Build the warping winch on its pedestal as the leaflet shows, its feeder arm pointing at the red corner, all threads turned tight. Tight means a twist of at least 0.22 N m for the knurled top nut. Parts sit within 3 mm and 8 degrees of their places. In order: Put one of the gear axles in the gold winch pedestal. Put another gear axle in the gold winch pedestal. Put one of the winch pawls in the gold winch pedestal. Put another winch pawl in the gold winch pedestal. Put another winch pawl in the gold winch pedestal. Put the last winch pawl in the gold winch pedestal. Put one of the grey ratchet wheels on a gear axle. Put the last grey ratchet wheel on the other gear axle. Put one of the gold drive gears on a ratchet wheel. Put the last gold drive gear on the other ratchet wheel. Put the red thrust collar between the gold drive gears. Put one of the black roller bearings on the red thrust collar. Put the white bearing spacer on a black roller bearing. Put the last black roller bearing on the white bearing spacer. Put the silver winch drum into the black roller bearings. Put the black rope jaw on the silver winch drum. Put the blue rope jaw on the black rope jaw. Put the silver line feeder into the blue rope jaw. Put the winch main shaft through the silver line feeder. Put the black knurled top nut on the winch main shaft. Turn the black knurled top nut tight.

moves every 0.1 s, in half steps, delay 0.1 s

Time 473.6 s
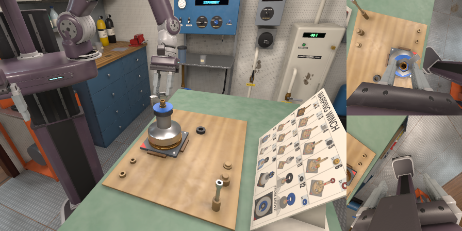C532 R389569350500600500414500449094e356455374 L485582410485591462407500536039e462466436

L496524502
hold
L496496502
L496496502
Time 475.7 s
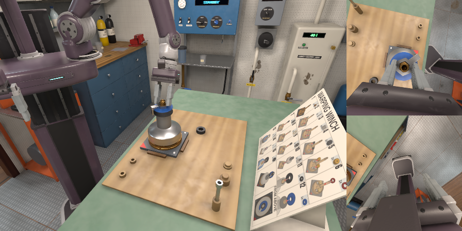C532 R389569350500600500414500449094e356455375 L485592410485591463407500537048e469474436

hold
L500486506
L506468514501502499500
L517458499505510494486
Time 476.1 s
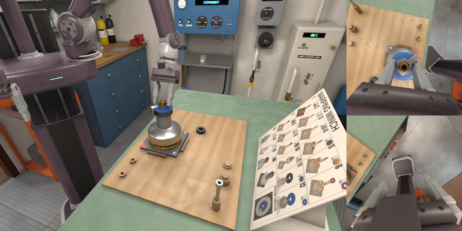C532 R390569350500600500414500449094e356455375 L486591411484591463407500537046e469473436

L530460465512520487500
L540468431518530481500
L545476413520536478500
L546486409522540479500
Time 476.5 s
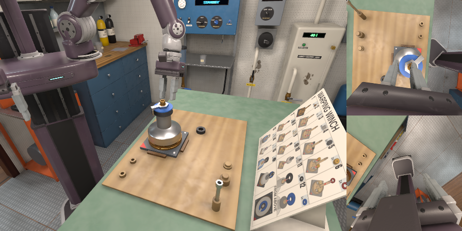C532 R389569350500600500414500449094e356455375 L492583405488595472413504549032e464468430

L543500409522540482500
L541514409522540482500
L536524408522540482500
L538530407519538477500
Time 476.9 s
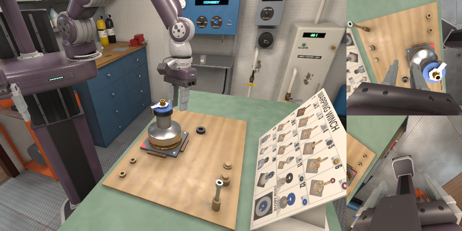C532 R390569350500600500414500449094e356455375 L501584385495599490432504573032e463474414

L537534404513538471500
L537532404509540467500
L539530405507540463500
L540530404510540460500
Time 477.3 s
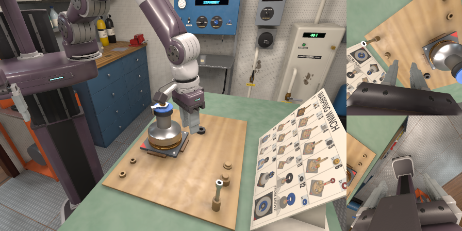C532 R390569350500600500414500449094e356455375 L510590364513599501456505590032e463486398

L540530404511538461500
L540530404511536461500
L539530408514534461500
L530530430513528468500
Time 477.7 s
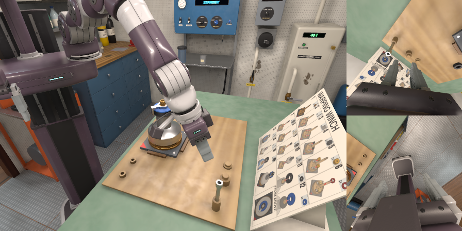C532 R389569350500600500414500449094e356455375 L518597344539592501484505599032e459502386

L518532460508516483500
L506526484503508491500
hold
L499504504
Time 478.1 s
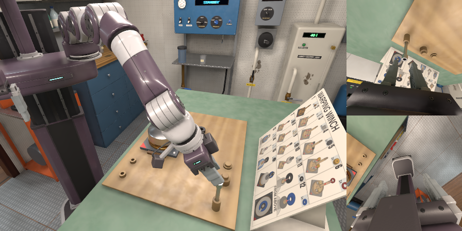C532 R389569350500600500414500449094e356455375 L523603333552586501498500600032e457517380

hold
hold
hold
hold
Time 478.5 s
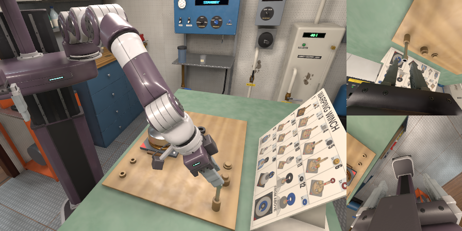C532 R389569350500600500414500449094e356455375 L523604333552585501499500600032e457517380

L499498504
L499498504
hold
hold
L497514500
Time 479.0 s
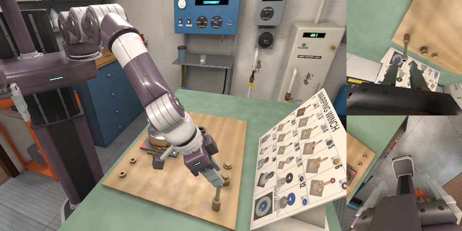C532 R389569350500600500414500449094e356455375 L523604333552585501499500600032e457517380

L497528500
L497528500
L499520501
L497510503
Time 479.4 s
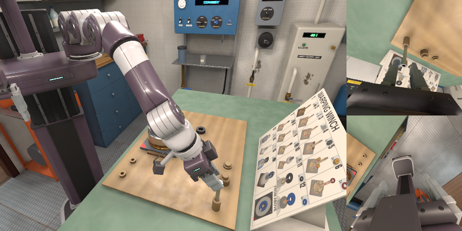C532 R389569350500600500414500449094e356455375 L523609333552585501499500600032e458522380

L497504503
L497498500
hold
hold
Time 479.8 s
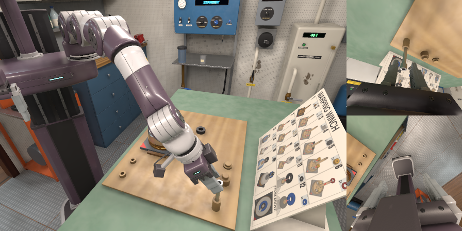C532 R389569350500600500414500449094e356455375 L523611333552585501499500600032e458523380

L497498503500500500468
hold
hold
hold
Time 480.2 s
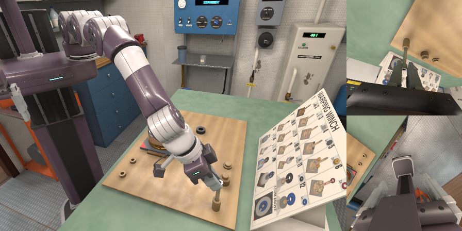C532 R389569350500600500414500449094e356455375 L523611333552585501499500600017e458523380

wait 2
L497472500
L497448500
L497428503
L497424503
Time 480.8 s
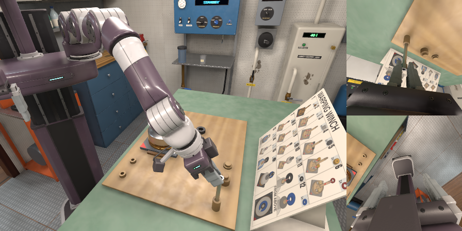C532 R390569350500600500414500449094e356455375 L523605333552585501499500600017e457519380

L496420504
L495420506501500501500
L491422513502502504500
L485426525503506508500
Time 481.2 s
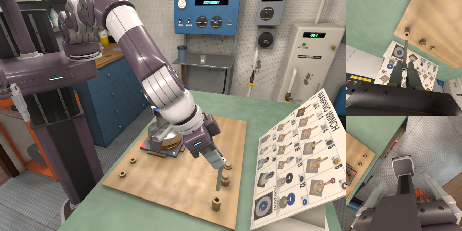C532 R389569350500600500414500449094e356455375 L523589334552586500500500600017e456506382

L475432542505510515500
L465438558508512524500
L455450578510518531500
L448464591510522536500
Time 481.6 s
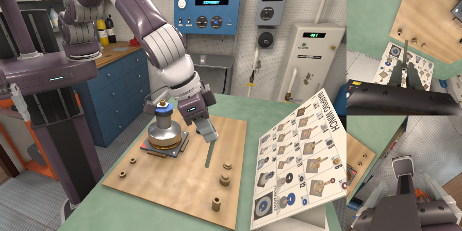C532 R389569350500600500414500449094e356455375 L518576343541591500508496600017e455490388

L443472600507524539500
L443472600506526538500
L443472600501528531500
L443472597498528523500
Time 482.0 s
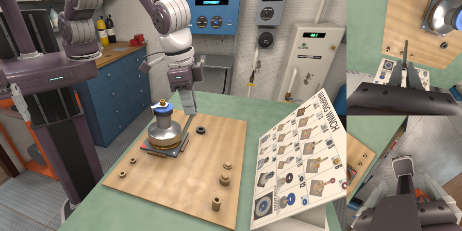C532 R389569350500600500414500449094e356455375 L507570363517599499527496596017e455474401

L447472595493526510500
L450472595490526499500
L451472597485528486500
L454472591482526481500
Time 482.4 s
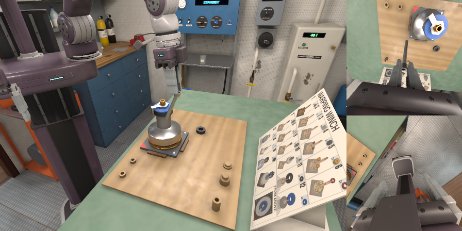C532 R390569350500600500414500449094e356455375 L497564383512599490546504589017e449461416

L461474581484522477500
L466476569486520476500
L470476565488518478500
L470476568489518476500
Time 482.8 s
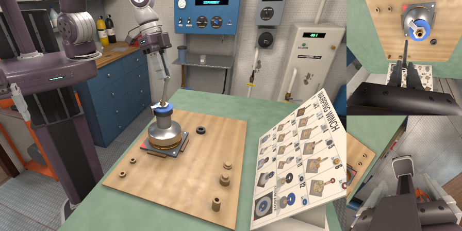C532 R389569350500600500414500449094e356455374 L490559399526593475560505580017e436452431

Re501500499 L469478572489518474500e418504553
Re503498497 L472494556491514478500e440514535
Re503498497 L483514533495508487500e475518515
L493518513500504494500e500512503
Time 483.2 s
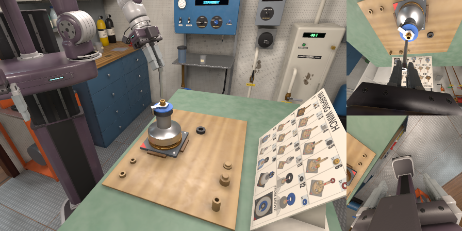C532 R389569350500600500414500449094e357455374 L484557412537586464569501573017e421452441

Le503504500
hold
hold
hold
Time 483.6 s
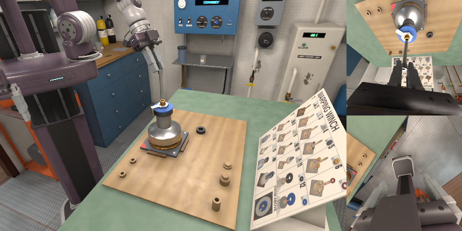C532 R390569350500600500414500449094e357455374 L485559412537586464570500572017e421453441

hold
hold
L497496500
hold
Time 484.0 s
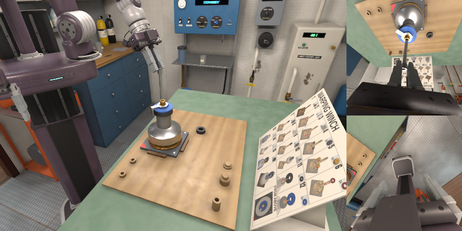C532 R389569350500600500414500449094e357455374 L484559413537586464569500572017e421453441

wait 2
L497500500
L500504500
L500506500
L499506501e508504500
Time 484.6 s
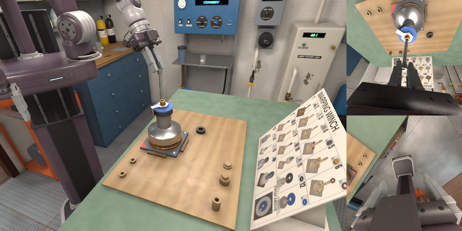C532 R389569350500600500414500449094e357455374 L484559412537586464569500572017e421454441

L499506501e508502500
L497508500e510502498
hold
hold
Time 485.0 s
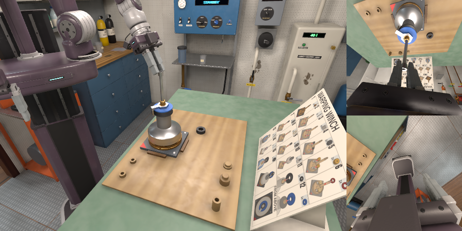C532 R389569350500600500414500449094e357455374 L485561412537586464569500572017e423454441

hold
hold
L496514502
L496530502e517520497
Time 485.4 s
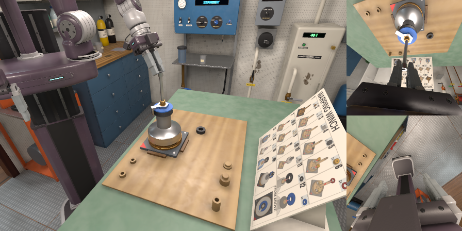C532 R389569350500600500414500449094e357455374 L484561412537586464569500572017e423454441

Re500502500 L496546502e528528496
Re501500499 L497556500e534536493
Re503498500 L497562500e537544493
Re503500500 L497562500e537544493
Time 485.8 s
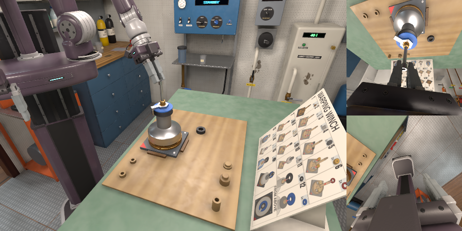C532 R389569350500600500414500449094e357455374 L484571412537586464570500572017e429460440

L496554502e537540493
Re500502500 L496542502e530532495
L496528502e520522496
L496516502
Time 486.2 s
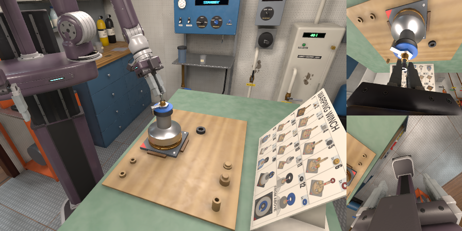C532 R389569350500600500414500449094e357455374 L484583412537586464570500572017e436469439

L496506502
hold
hold
L496498502500500500510
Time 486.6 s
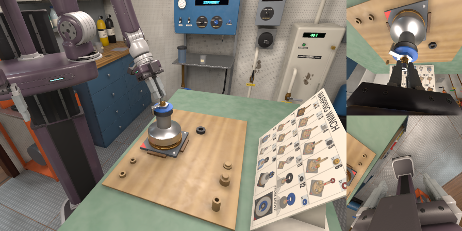C532 R389569350500600500414500449094e357455374 L484585412537586464570500572017e438470438

L496498502500500500509
hold
hold
L499484501500498500500
